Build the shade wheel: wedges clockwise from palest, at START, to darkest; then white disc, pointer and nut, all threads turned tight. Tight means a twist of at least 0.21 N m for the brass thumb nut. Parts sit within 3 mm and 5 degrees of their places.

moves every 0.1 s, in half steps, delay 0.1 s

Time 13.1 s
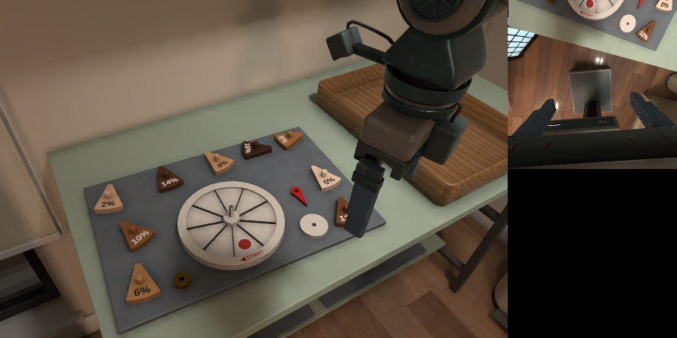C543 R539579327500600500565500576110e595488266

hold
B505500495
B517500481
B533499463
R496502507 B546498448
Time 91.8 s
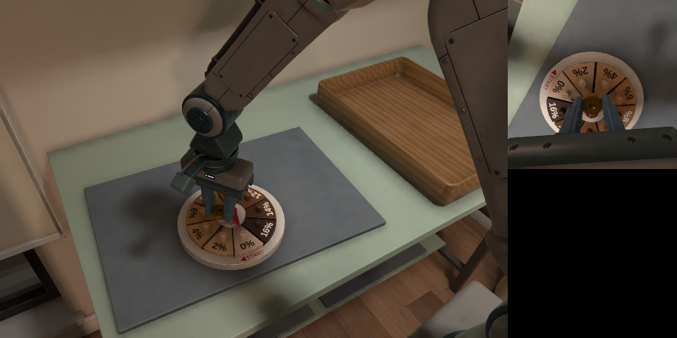C543 R491635372500600500403500526027e544512344

R516506525500470500500
R506512508
hold
R498504499
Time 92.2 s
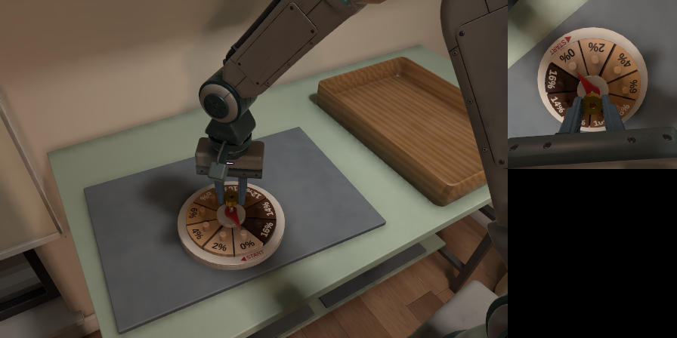C543 R494637377500600500400500507027e546513347

hold
hold
hold
R501502498
R501506498
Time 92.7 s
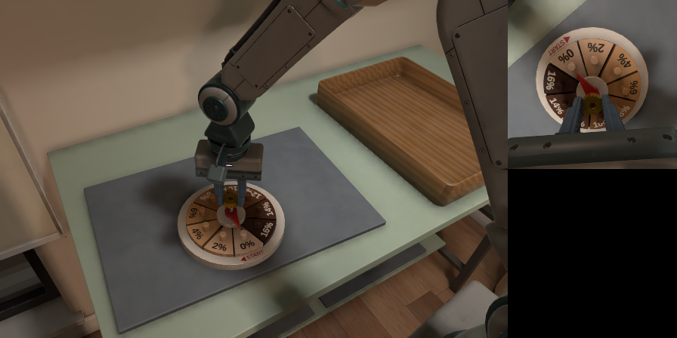C543 R494637377500600500400500508027e546514347

R501508498
R500510500
R500512500
R500510500
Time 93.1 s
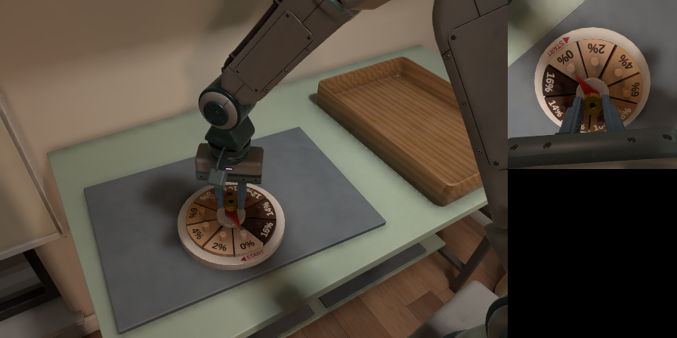C543 R494640377500600500400500508027e545515348

R502506501
hold
hold
R500502500500548500500
R500500500500596500500
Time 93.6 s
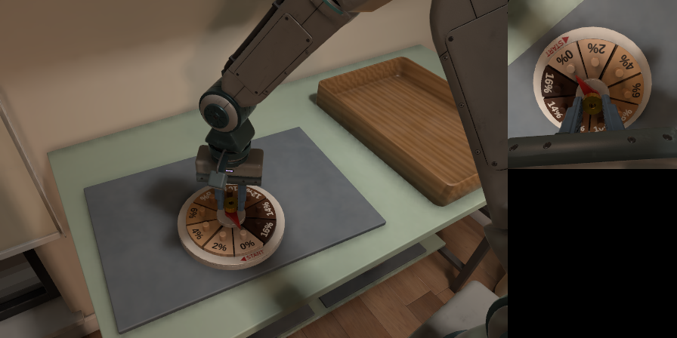C543 R494640377500600500401500511027e544515348

R500500500500616500500
R500500500500616500500
R500500500500616500500
R500500500500616500500
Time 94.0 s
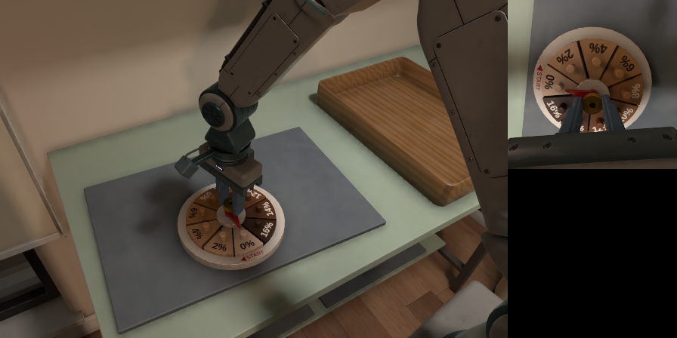C543 R494640377500600500443500582027e537513342

R500500500500618500500
R501500498500618500500
R501500498500616500500
R501500498500616500500
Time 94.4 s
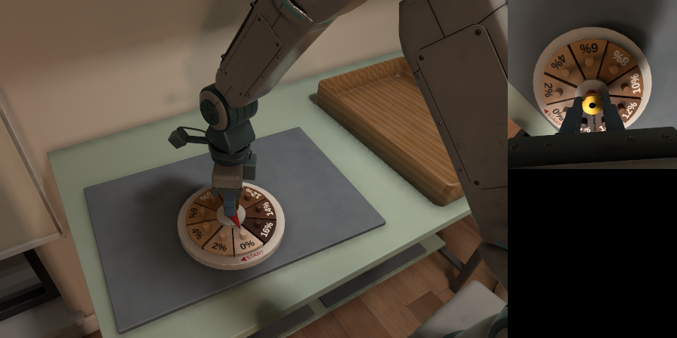C543 R494640377500600500528500596027e531513336

R501500498500616500500
R501500498500616500500e462506465
R501500498500616500500
R501500498500616500500
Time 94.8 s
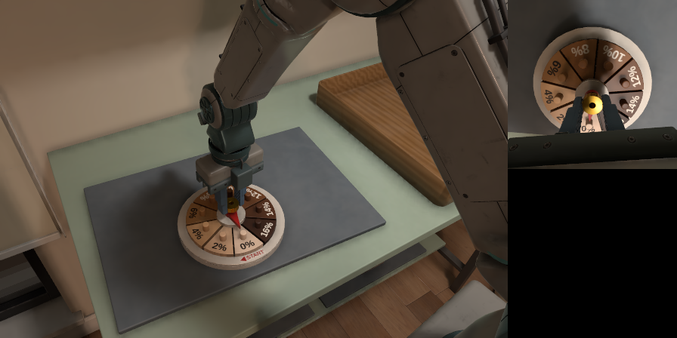C543 R494640377500600500591500541027e523514329

R501500498500616500500
R499500498500616500500
R499500498500616500500
R499500498500616500500
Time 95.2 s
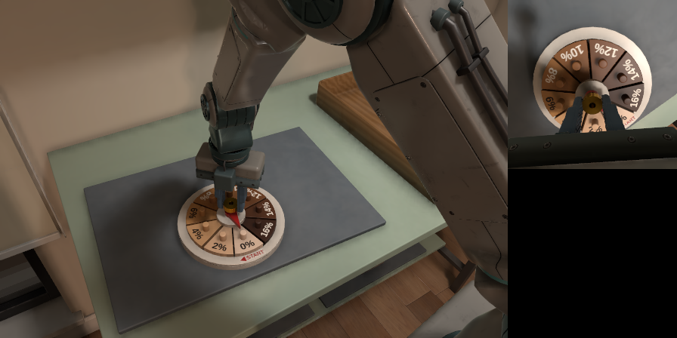C543 R494640377500600500590500456027e517516322

R499500498500616500500
R499500498500614500500
R499500498500600500500
R499500498500580500500
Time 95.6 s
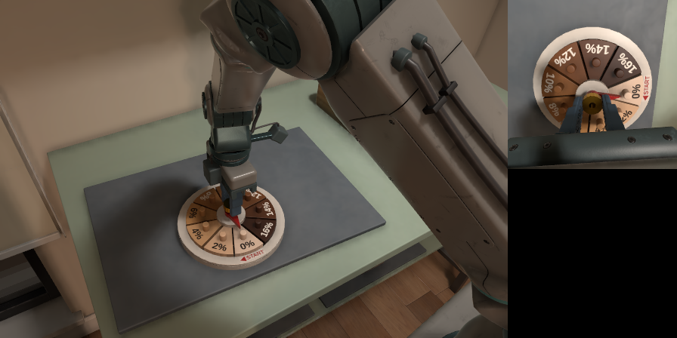C543 R494640377500600500526500403027e510520316

R499500498500550500500
R499500498500526500511
R499500498500510500500
hold
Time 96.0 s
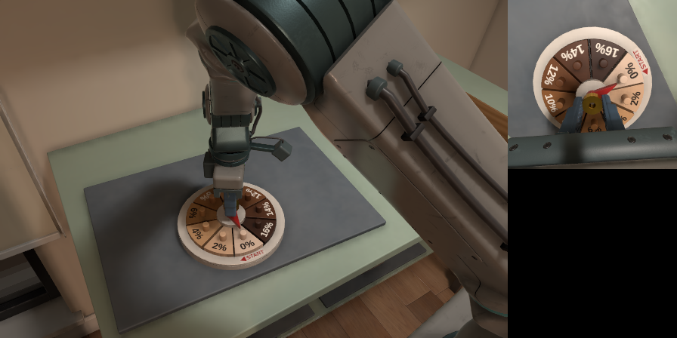C543 R494640377500600500493500400039e508521314

hold
R501500502500492500500
R501500502500452500500
R500500500500408500500
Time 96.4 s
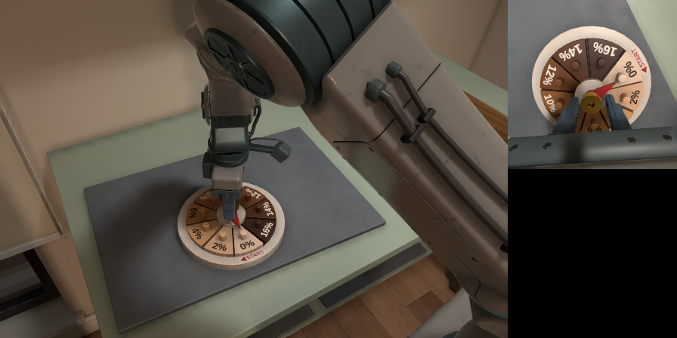C543 R494641377500600500499500400038e509520315

R502500501500386500500
R502500501500382500500e528484526
R500498500498384499500
R500498500498384499500
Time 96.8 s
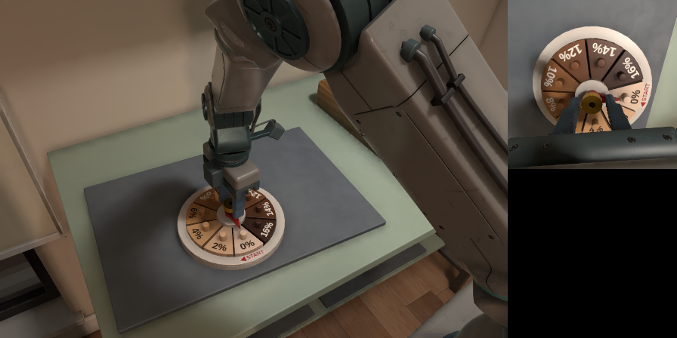C543 R494641377500600500573500432038e516517321

R501500502500384500500
R502500501500384500500
R499500498500384500500
R498500499500384500500
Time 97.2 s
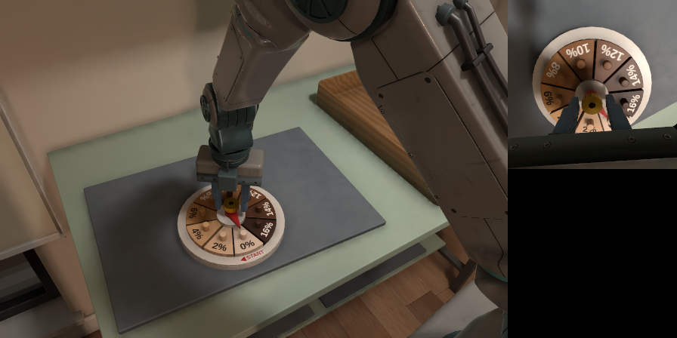C543 R494640377500600500599500513038e523514328

R500500500500384500500
R500500500500382500500
R500500500500382500500
R500500500500384500500
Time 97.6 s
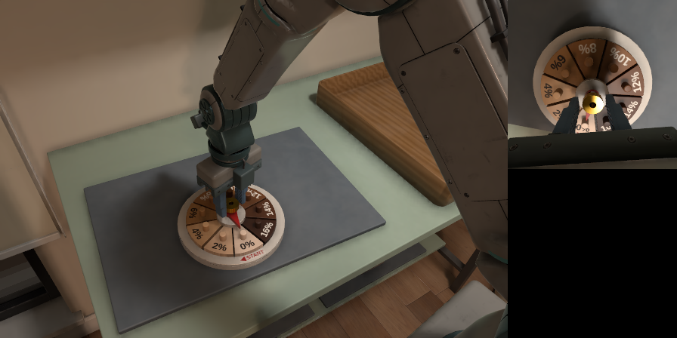C543 R494640377500600500553500585038e530513335

R500500500498386499500
R502500501498384499500
R502500501500384500500
R500500500500384500500
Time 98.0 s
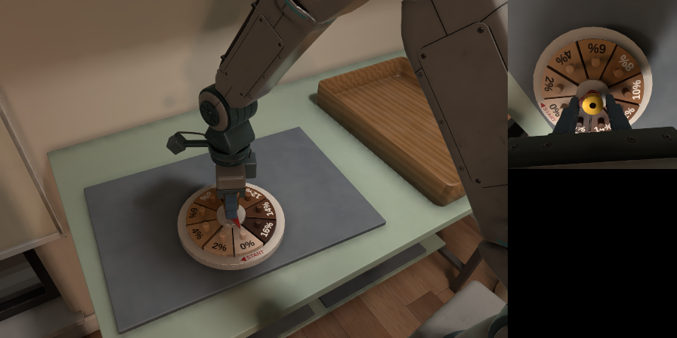C543 R494640377500600500470500595038e537513341

R500500500500384500500
R500500500500386500500e527506524
R501500498500402500500
R501500498500422500500
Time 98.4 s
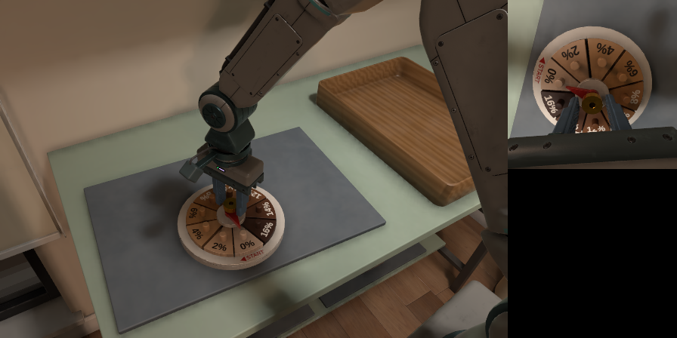C543 R494640377500600500408500540038e542515346

R500500500500448500500
R499500502500474500462
R500500500500490500500
hold
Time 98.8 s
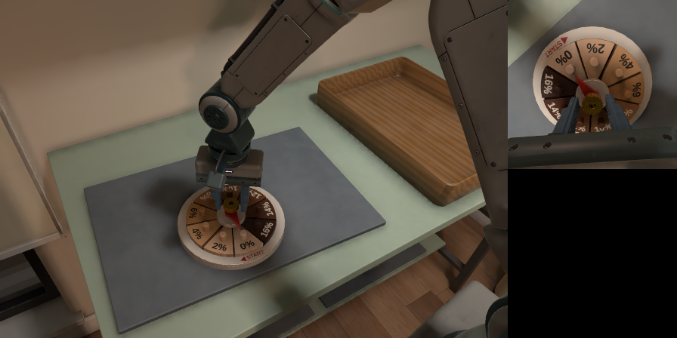C543 R494640377500600500400500508027e544515348

R500500500
hold
hold
R500500500500548500500
R500500500500598500500
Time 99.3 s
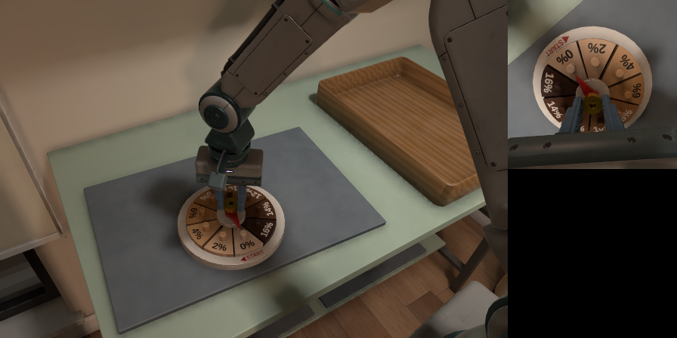C543 R494640377500600500402500521027e543515348

R500500500500616500500
R500500500500616500500
R500500500500616500500
R500500500502616501500
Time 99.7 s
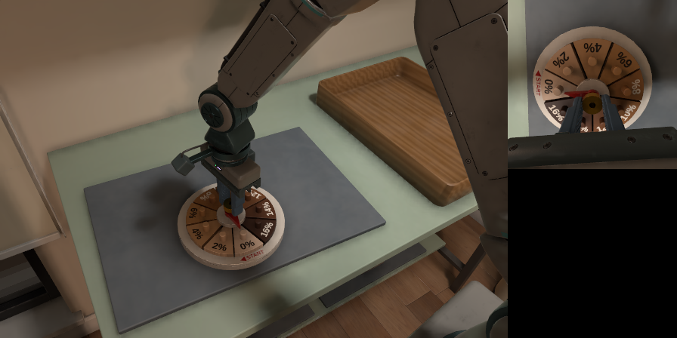C543 R494640377500600500453500588027e537514342

R501500498502616501500
R501500498500616500500
R501500498500616500500e464500466
R501500498500618500500
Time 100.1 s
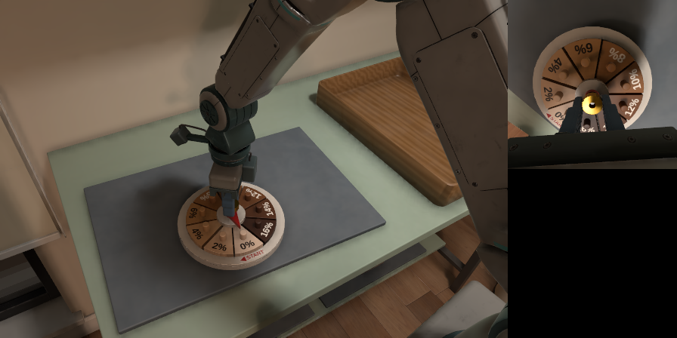C543 R494641377500600500537500593027e530513335

R501500498500618500500
R501500498500616500500
R501500498500616500500
R501500498500616500500
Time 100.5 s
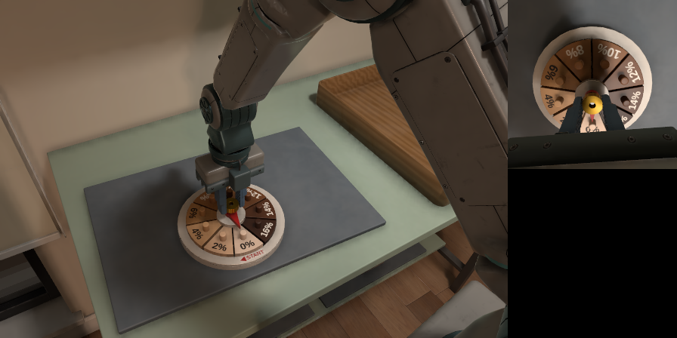C543 R494641377500600500595500530027e523514329

R501500498500616500500
R499500498500616500500
R499500498500616500500
R499500498500616500500
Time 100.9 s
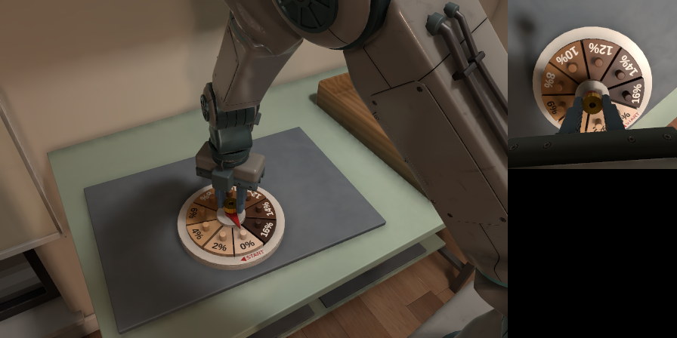C543 R494641377500600500585500447027e517517323

R499500498500616500500
R499500498500614500500
R499500498500598500500
R499500498500578500500e472518474
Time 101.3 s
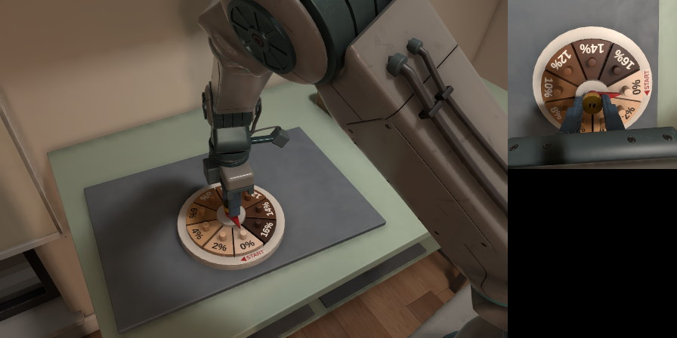C543 R494641377500600500519500402027e510520317

R499500498500552500500
R499500498500528500511
hold
hold
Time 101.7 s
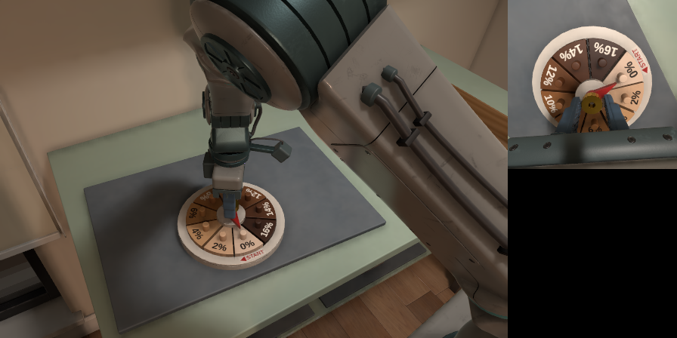C543 R494641377500600500493500400038e507522314

hold
R503500503500492500500
R501500502500452500500
R500500500500408500500
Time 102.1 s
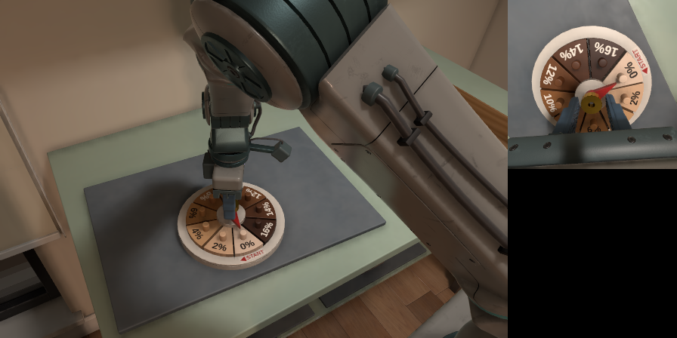C543 R494641377500600500508500400038e509521315

R500498500500388500500
R502500501501384498500
R500500500500382500500
R500500500500382500500
